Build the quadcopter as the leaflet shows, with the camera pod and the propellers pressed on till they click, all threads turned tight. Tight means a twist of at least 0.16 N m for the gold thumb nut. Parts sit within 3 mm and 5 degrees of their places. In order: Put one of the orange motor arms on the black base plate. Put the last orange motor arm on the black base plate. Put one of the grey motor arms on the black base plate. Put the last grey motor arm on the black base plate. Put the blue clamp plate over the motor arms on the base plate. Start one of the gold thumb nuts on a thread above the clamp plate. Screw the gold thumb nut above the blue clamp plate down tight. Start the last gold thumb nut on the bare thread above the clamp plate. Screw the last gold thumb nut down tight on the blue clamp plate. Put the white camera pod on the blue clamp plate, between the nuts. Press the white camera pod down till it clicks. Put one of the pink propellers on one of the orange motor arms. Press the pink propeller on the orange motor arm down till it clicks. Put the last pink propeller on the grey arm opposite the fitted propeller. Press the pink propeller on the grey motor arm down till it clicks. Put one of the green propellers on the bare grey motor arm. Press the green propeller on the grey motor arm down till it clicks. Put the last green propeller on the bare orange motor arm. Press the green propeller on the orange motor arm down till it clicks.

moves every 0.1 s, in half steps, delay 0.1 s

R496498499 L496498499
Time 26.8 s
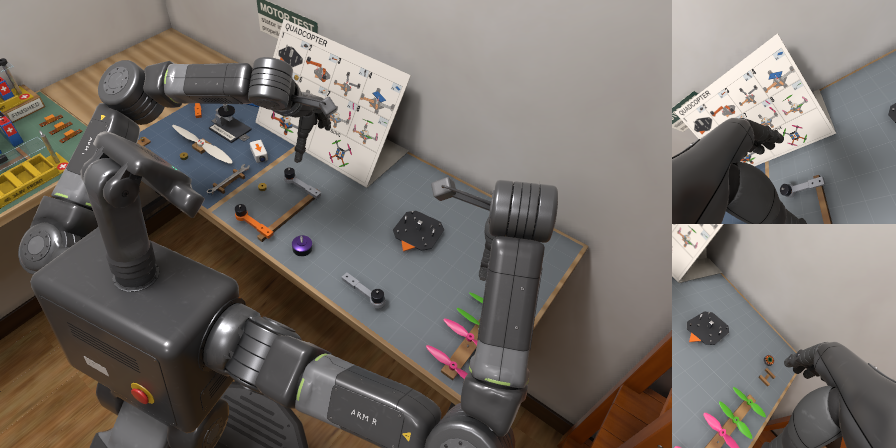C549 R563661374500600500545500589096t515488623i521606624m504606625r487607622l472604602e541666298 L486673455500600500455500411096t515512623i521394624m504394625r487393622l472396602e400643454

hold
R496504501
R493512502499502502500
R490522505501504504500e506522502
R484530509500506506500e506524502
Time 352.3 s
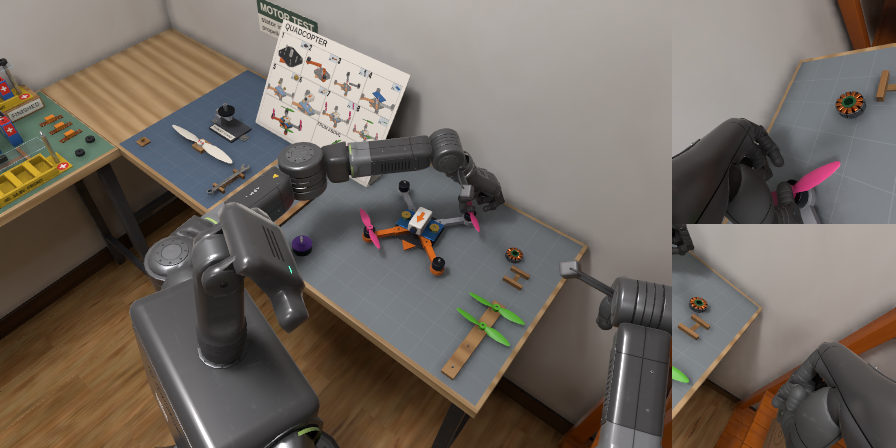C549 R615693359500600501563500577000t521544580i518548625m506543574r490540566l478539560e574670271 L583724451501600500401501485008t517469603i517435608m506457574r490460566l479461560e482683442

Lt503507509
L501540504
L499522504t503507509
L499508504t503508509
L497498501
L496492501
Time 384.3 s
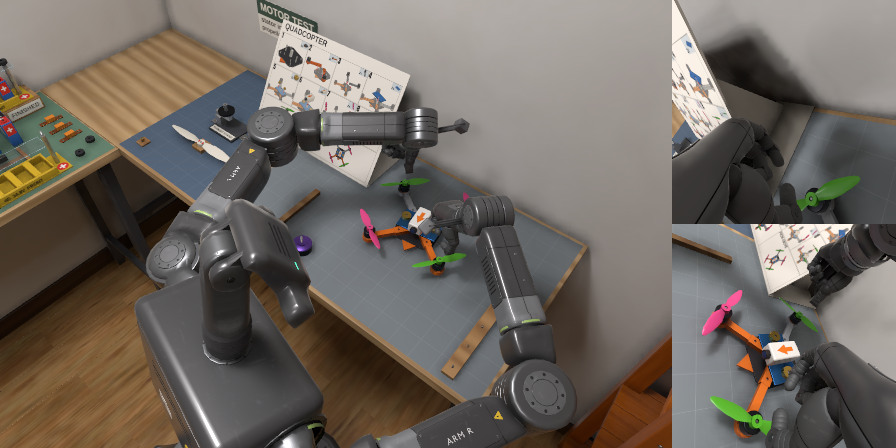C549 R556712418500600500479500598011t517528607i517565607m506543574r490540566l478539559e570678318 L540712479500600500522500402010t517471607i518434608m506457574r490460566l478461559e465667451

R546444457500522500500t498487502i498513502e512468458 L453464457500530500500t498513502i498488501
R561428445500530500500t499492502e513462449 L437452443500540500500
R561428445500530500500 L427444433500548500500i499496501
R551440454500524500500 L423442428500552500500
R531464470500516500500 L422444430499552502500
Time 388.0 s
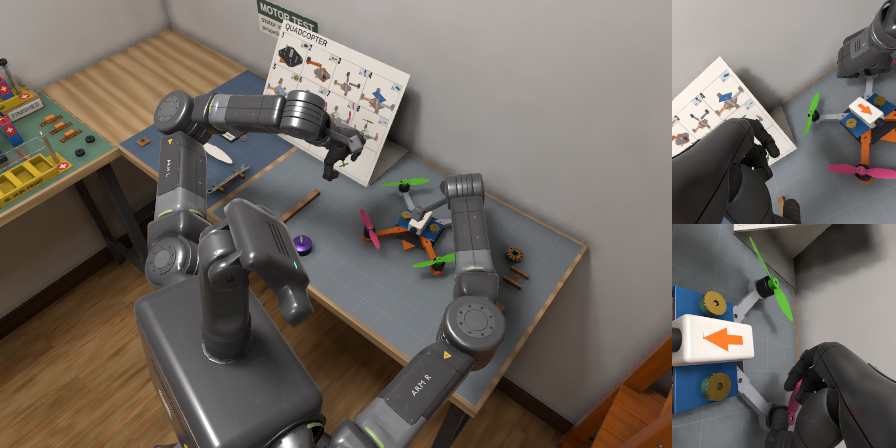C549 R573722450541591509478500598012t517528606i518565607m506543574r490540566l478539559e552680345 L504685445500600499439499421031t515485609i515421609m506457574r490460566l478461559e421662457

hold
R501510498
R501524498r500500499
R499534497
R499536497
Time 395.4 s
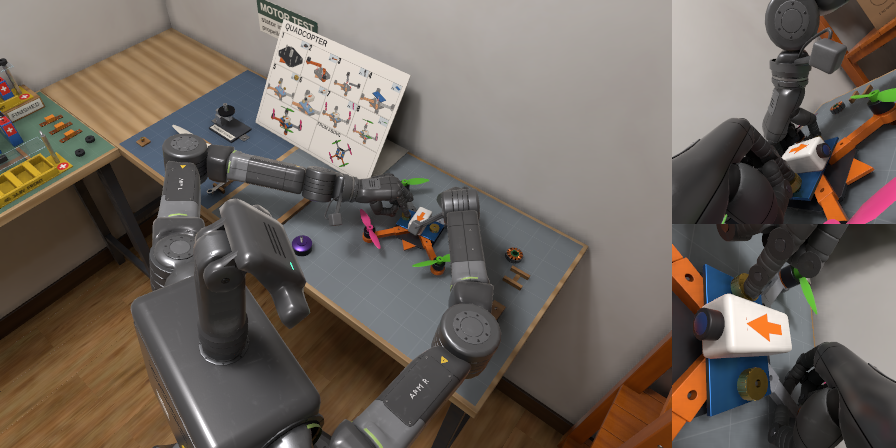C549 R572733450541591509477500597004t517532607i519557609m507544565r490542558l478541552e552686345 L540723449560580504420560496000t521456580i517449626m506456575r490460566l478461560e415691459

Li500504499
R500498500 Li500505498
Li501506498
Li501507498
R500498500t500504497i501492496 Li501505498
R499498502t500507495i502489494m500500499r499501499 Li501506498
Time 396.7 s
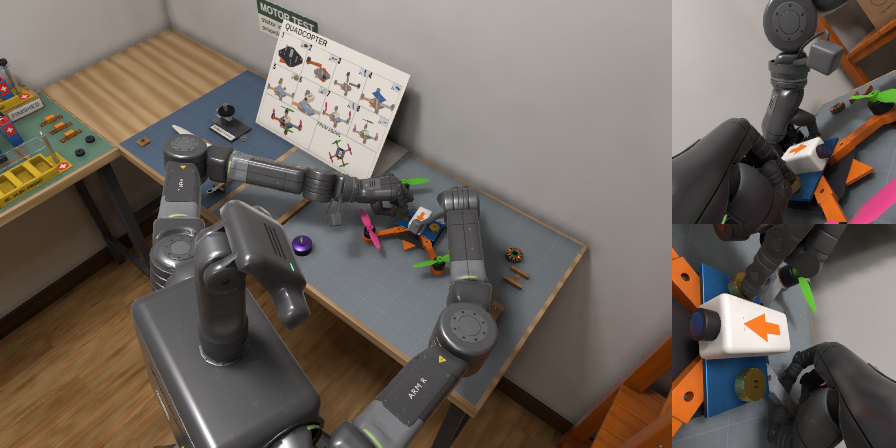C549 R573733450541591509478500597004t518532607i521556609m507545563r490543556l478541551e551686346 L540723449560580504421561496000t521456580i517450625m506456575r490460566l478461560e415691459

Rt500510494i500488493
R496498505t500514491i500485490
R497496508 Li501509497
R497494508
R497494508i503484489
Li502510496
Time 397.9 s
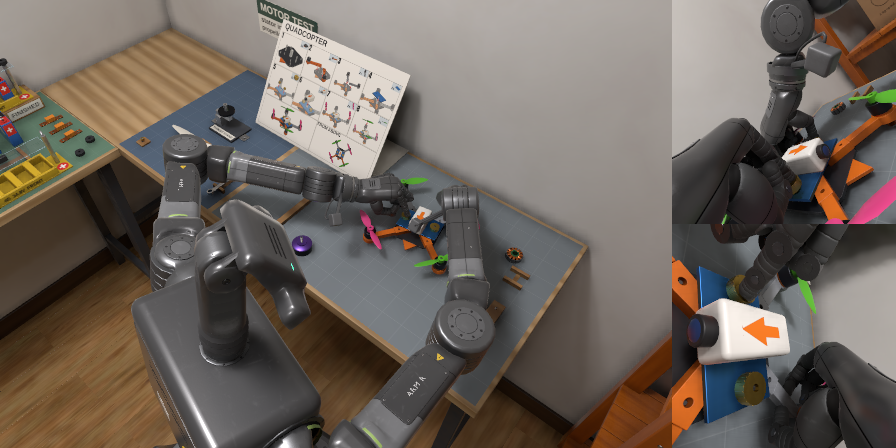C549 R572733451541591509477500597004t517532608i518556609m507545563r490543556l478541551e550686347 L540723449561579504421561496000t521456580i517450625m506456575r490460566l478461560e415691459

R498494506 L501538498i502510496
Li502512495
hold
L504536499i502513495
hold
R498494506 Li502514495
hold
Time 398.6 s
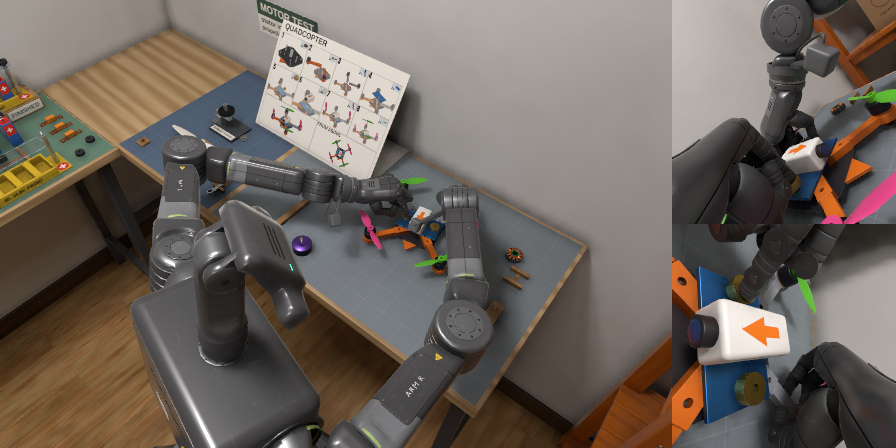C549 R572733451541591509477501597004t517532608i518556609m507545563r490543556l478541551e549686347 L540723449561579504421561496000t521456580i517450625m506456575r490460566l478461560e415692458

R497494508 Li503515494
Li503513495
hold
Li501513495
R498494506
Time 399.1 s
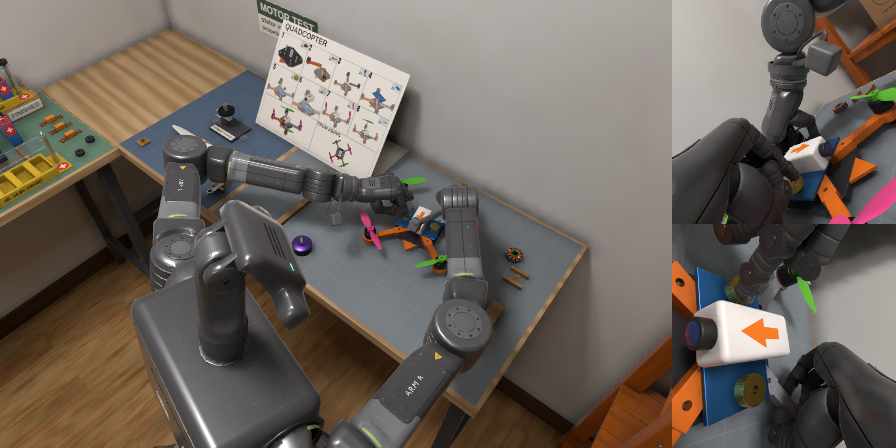C549 R572733452541591509477501597004t517532608i518556609m507545563r490543556l478541551e549686348 L540723450561579504421561495000t521456580i523452625m506456575r490460566l478461560e415691459

hold
Li499513494
R498494506
hold
R498494506 Li503514494
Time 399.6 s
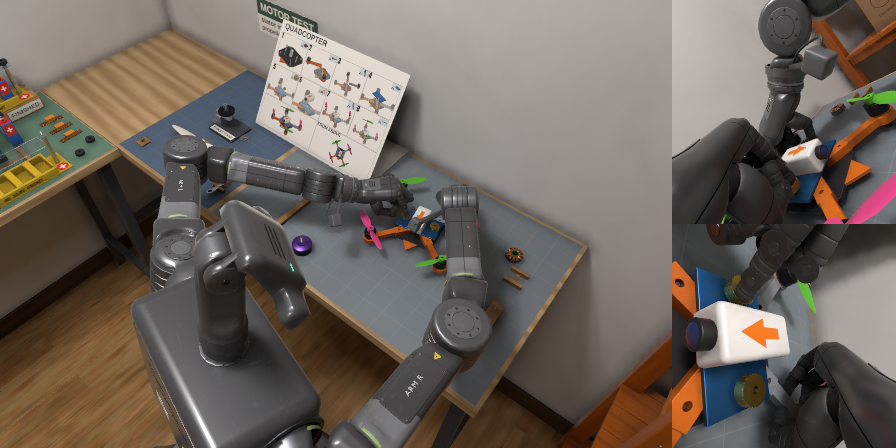C549 R572733452541591509477500597004t517532608i518556609m507545563r490543556l478541551e548686348 L540723449561579504421561496000t521456580i517451625m506456575r490460566l478461560e415692459

hold
Li503515494
R498494506
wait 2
R497494508
hold
R497494508
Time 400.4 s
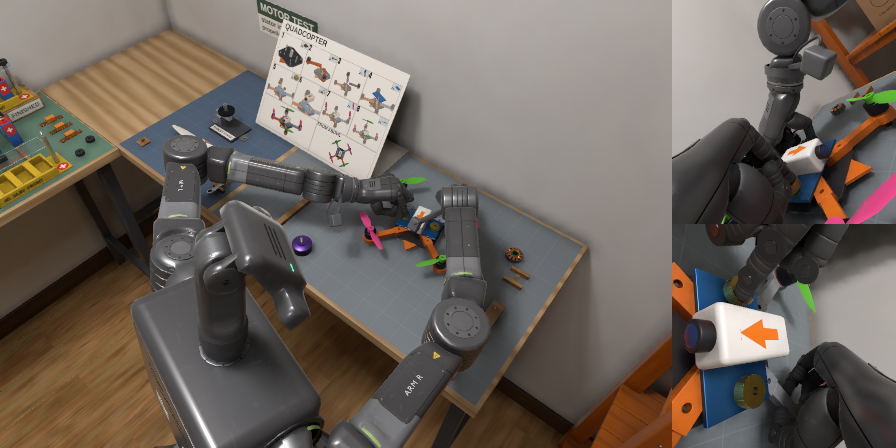C549 R572733452541591509477500597004t517532608i518556609m507545563r490543556l478541551e548686349 L540723449561579504421561496000t521456580i517452625m506456575r490460566l478461560e415691459

hold
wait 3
R497494508
Rt501515489
hold
hold
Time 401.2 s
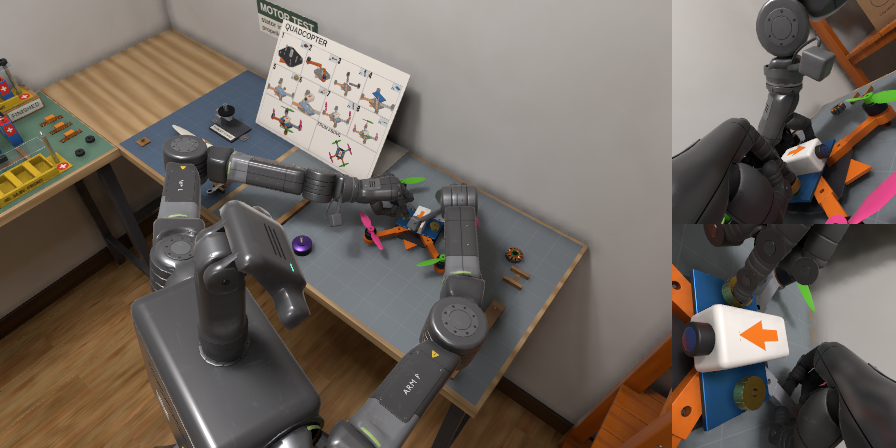C549 R572733453541591509477500597004t517532608i518556609m507545563r490543556l478541551e547686349 L540723449561579504421561496000t521456580i517452625m506456575r490460566l478461560e415691459

hold
Li503513494
hold
Li503514494
hold
R497494508
hold
Li504516493
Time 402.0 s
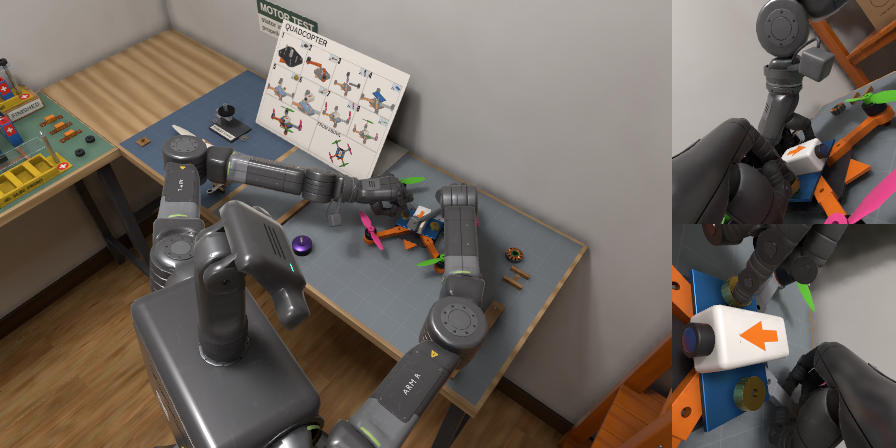C549 R572733453541591509477500597004t517532608i518556609m507545563r490543556l478541551e547686349 L540723449561579504421561496000t521456580i517451625m506456575r490460566l478461560e415692458

hold
hold
hold
Li504516493
hold
Li504517493
R497494508i503485490
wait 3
Li504515493
hold
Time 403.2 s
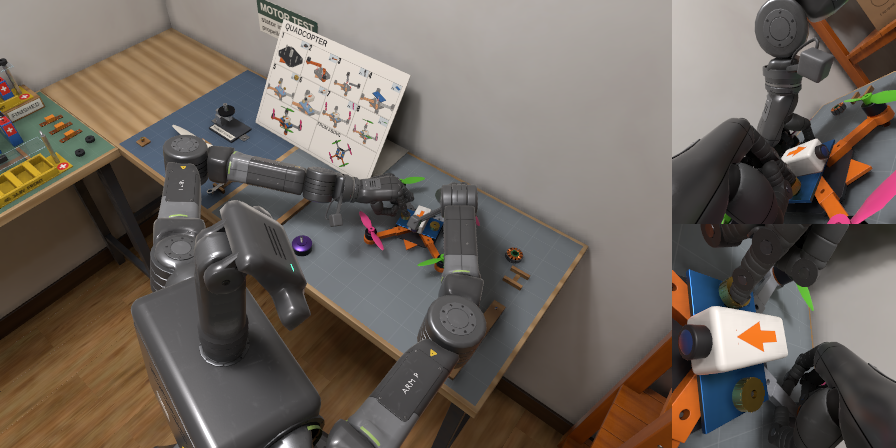C549 R572733453541591509477500597004t517532608i519556609m507545563r490543556l478541551e547686350 L540723449561579504421561496000t521456580i517453624m506456575r490460566l478461560e415691459

Li503514493
hold
Li504516492
R496494507 Li503515493
Li503514494
hold
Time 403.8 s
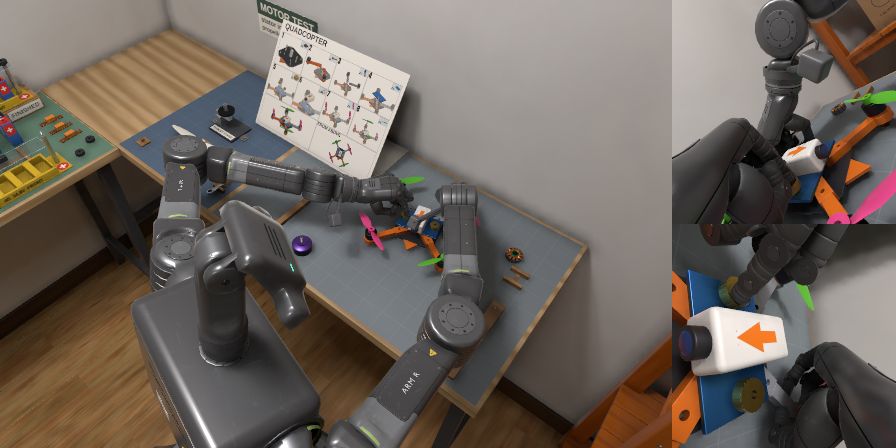C549 R572733453541591509477500597004t517532608i519556609m507545563r490543556l478541551e546686350 L540723449561579504421561496000t521456580i517451625m506456575r490460566l478461560e415692458

Li503515494
hold
Li504517492
Li504516493
Li504516493
R496494507
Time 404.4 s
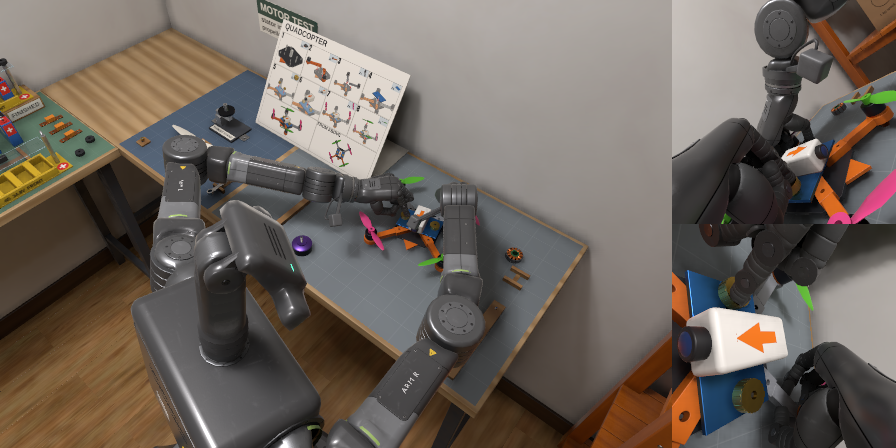C549 R572733453541591509477500597004t517532608i519556609m507545563r490543556l478541551e546686350 L540723449561579504421561496000t521456580i517452625m506456575r490460566l478461560e415691459

hold
hold
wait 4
R497496503
R497498501
R498498499
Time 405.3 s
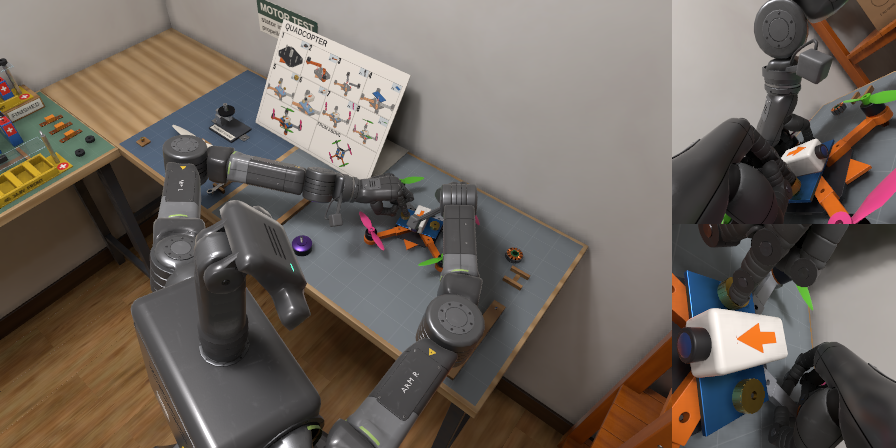C549 R572733454541591510477500597004t517532608i519556609m507545563r490543556l478541551e546686350 L540723449561579504421561496000t521456580i517452624m506456575r490460566l478461560e415691459

R499500497t501512492i501489493
Rt500504498i500496498 Li504515493
R498500499500502500500t501499500i501500500
Rt501498500i501501500
Rt501498500i501502500
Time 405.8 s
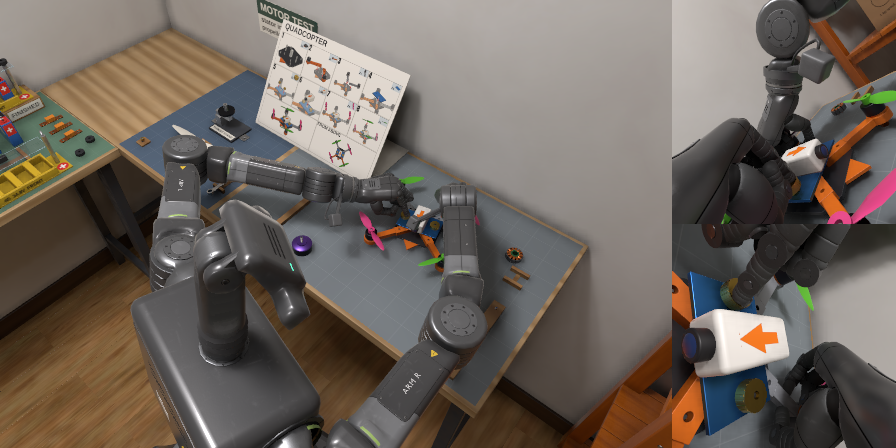C549 R572733453541591510477500597005t516531608i519557610m507545563r490543556l478541551e547686349 L540723449561579504421561496000t521456580i517452625m506456575r490460566l478461560e415691459

R502500501t501498499i500502499
Rt500495499i499507499m500499502r500499501l500499501
Rt500492500i498509499m500499505r500497503l501499504 Li504517492
Rt500495499i499507499m500498507r500498506l500499503
Rt500500499i499503499m500499507r500499504l501499505
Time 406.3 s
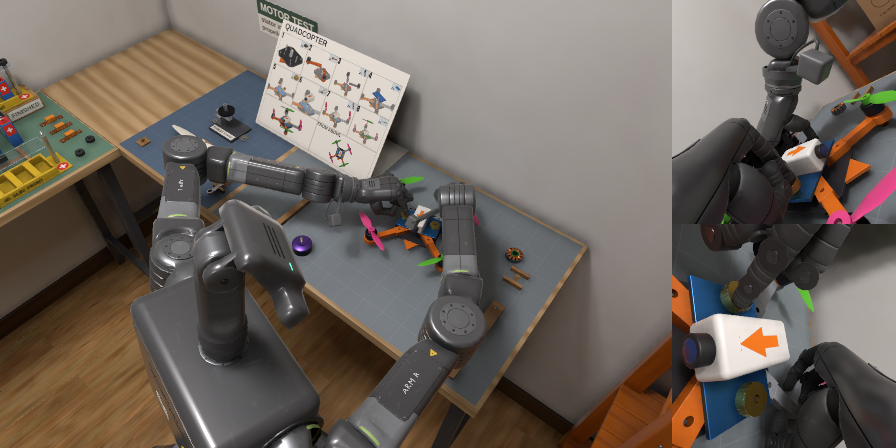C549 R571733453541591510478500597017t517524608i518566608m507544567r490541558l478540554e547686349 L540723449561579504421561496000t521456580i517451625m506456575r490460566l478461560e415692459

R504498499t501504499m500500505r500500503l501499504 Li504518492
R503488499m500500503r500500502l501499504
R503474499500498500500i500499500m500500502r500500502l500500502
R503464499500494500500t500501500r500500502
R503458499500488500500r500500502l500500501
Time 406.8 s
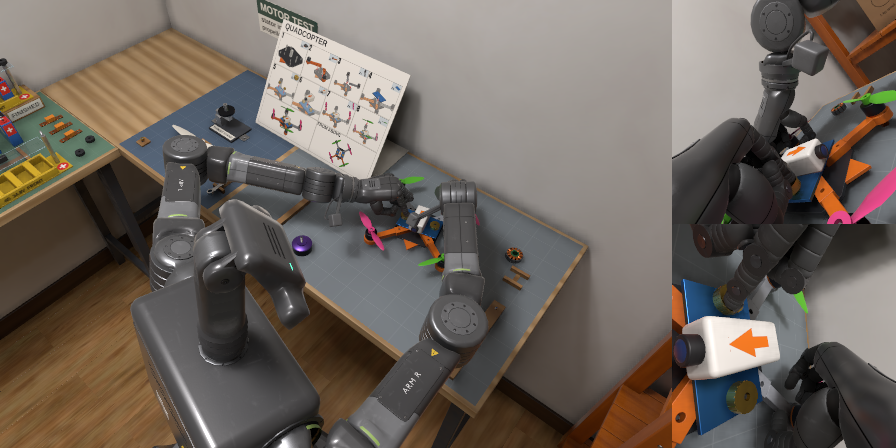C549 R572728453541590510476500597013t518527606i517567608m507543574r490540564l479539559e547684349 L540723449561579504421561496000t521456580i517452625m506456575r490460566l478461560e415692459

R503462499500486500500r500500502
R504470499500486500500
R502484501
Li504517492
hold
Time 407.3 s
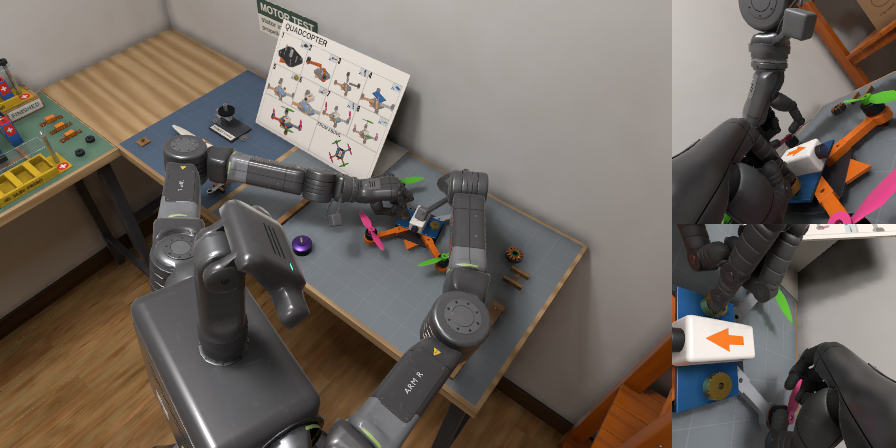C549 R571722453540590514468500595013t517527606i517566608m507543574r490540566l479539560e547682349 L540723449561579504421561496000t521456580i517452625m506456575r490460566l478461560e415692459

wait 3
R504502499
R506502500
Li504518491
R504502501
R502502501
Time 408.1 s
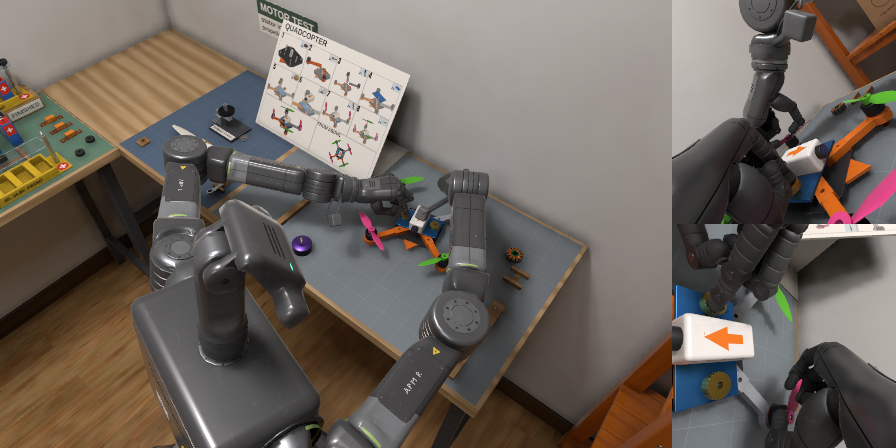C549 R572722453540590514468500595013t517527606i517566608m507543574r490540566l479539560e547682349 L540723449561579504421561496000t521456580i517452625m506456575r490460566l478461560e415692459

Li505519491
R503498499t500498500i500502500
R503480497499500502500t499493500i499507500 L501530498
R503454492t498488502i498513501 L501520498
R502432469497504508500e527458475 L501512498
R501422441495510515500e548452451 L499506497
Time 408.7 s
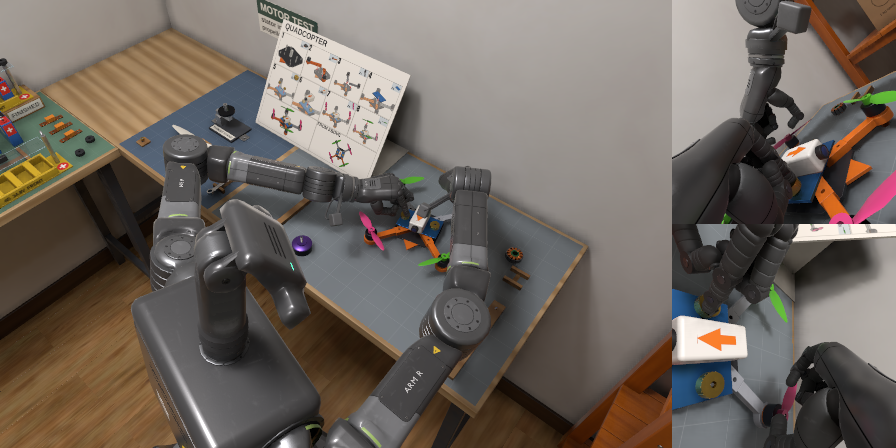C549 R572719453540591513468500595024t516520607i516574608m507543574r490540566l479539560e547680349 L540723449561579504421561496000t521456580i517453624m506456575r490460566l478461560e415691459

R500428411494516523500e565452425 L497498497i504516492
R498440394493518527500t500499500e568462411 L495492496
R498452386494520532500e564474403 L495482496
R498458386494520532500 L497472495i503509495
R500462386494520532500 L495456496500500506500i500499501e499460502
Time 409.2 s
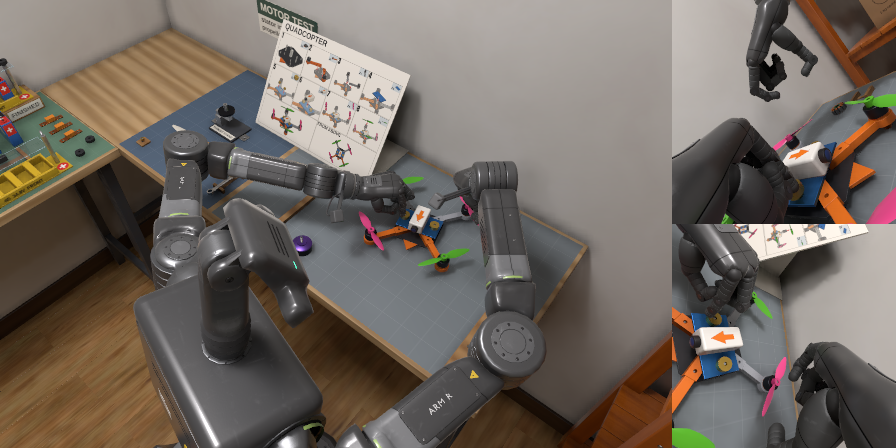C549 R572702430521598505482499598032t516515608i516580609m507543574r490540566l479539560e565669326 L540720449559581503419559495000t521457580i520465619m506456575r490460566l478461560e415688459

R498464392494518530500 L488442498500498513500i499494503e496440501
R500474411496514524500 L469430498499494529500i499493503e492428497
R500480437498510518500 L449430494495488545500i499496501e493432496
R498490461498506512500 L432432488494476551500i499494502e497442495
R498494482 L425434485491458546500e501448492
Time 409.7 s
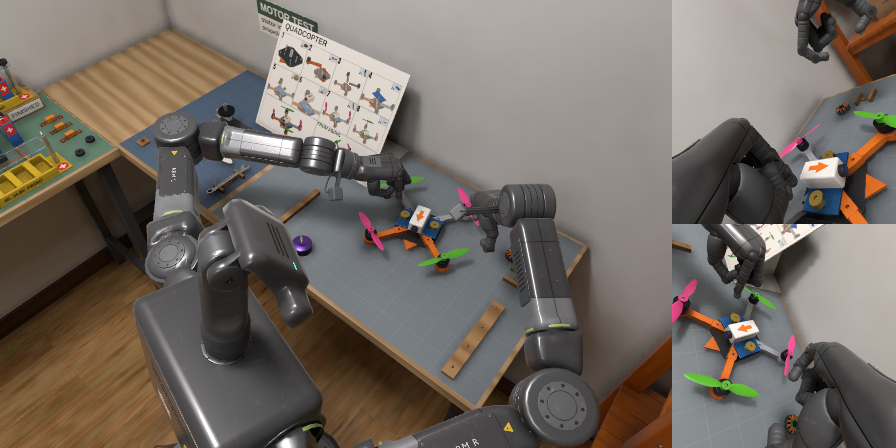C549 R571695408502600501495500600032t516514608i516580609m507543574r490540566l479539560e572668309 L532706449539592505409539488000t521457581i518456623m506456575r490460566l478461560e413672458

R500498494 L422434486489442539500
L422436486487432532500i499498501
L428440488487430525500
L432444490487432521500
L442452491488442517500
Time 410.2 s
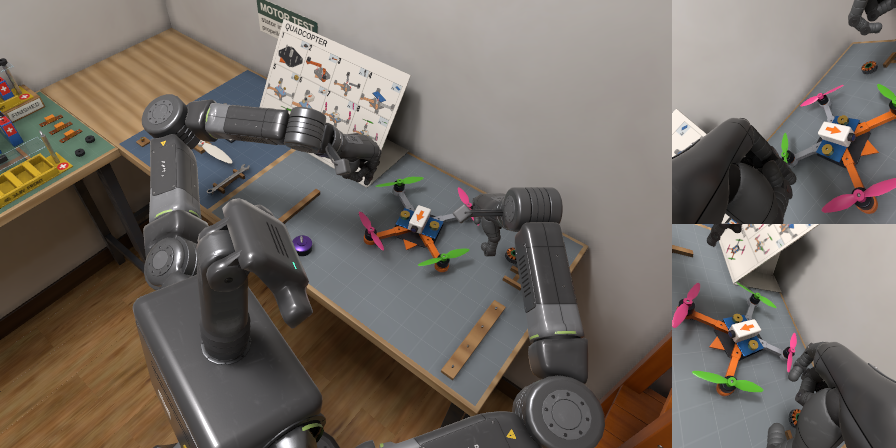C549 R571695407500600500495500600032t516514608i516580609m507543574r490540566l479539560e572668309 L514692446511599506417513446000t521456580i517453624m506456575r490460566l478461560e415663457

L454462493489454513500e516462491
L472474495493470508500
L489486496497484503500
hold
hold
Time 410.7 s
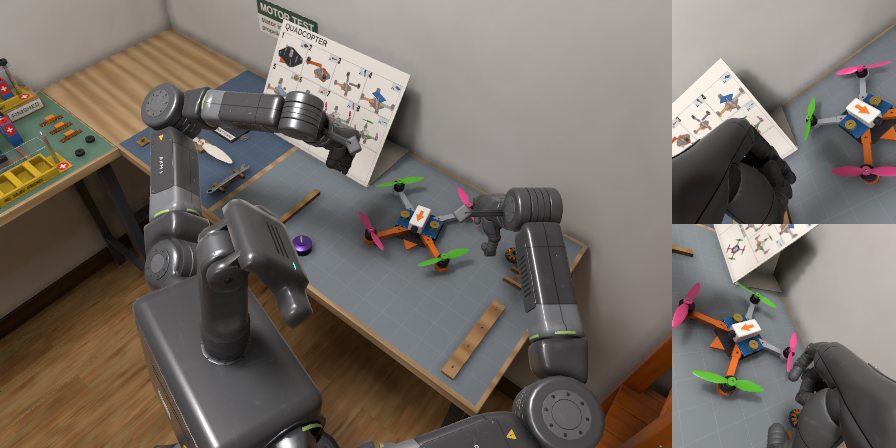C549 R571695407500600500495500600032t516514608i516580609m507543574r490540566l479539560e572668309 L503684445500600500439500421000t521456580i517452624m506456575r490460566l478461560e417656455

hold
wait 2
R497498495
R496496494
hold
hold
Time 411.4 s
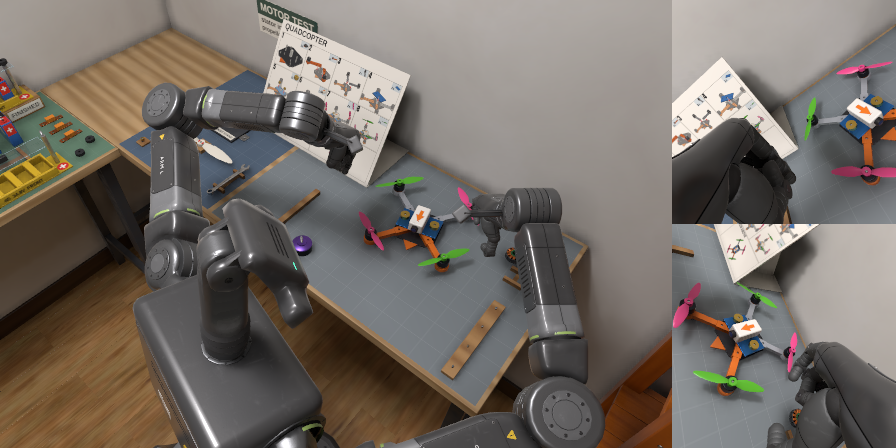C549 R570695407500600500495500600032t516514608i516580609m507543574r490540566l479539560e572668308 L503684445500600500440500420000t521456580i517452624m506456575r490460566l478461560e417656455

hold
hold
hold
hold
L499498497
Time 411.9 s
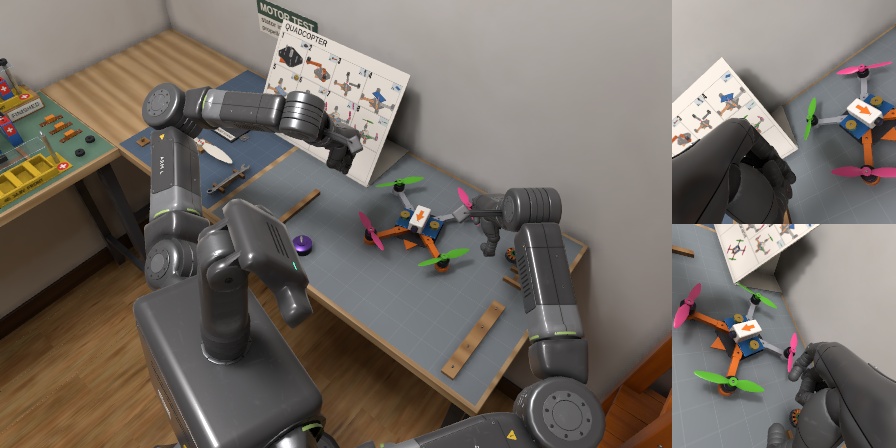C549 R570695407500600500495500600032t516514608i516580609m507543574r490540566l479539560e572668308 L503685445500600500440500420000t521456580i517452624m506456575r490460566l478461560e417656455

hold
hold
hold
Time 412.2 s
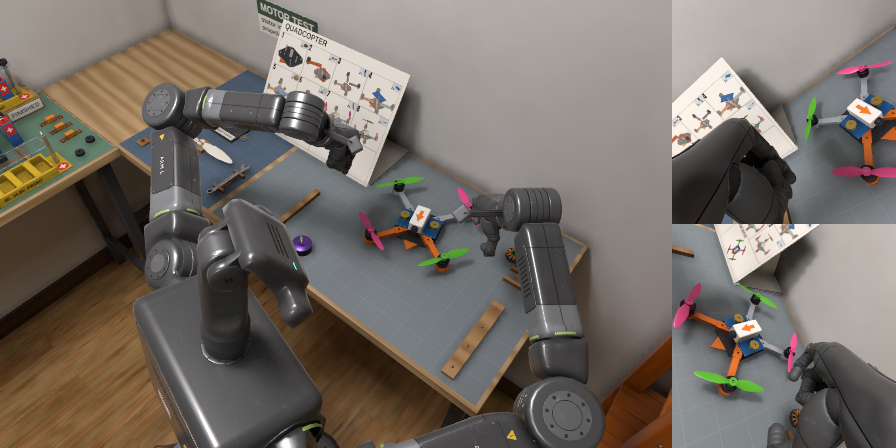C549 R570695407500600500495500600032t516514608i516580609m507543574r490540566l479539560e572668308 L503685445500600500440500420000t521456580i517452624m506456575r490460566l478461560e417656455

hold
hold
hold
hold
hold
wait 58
done
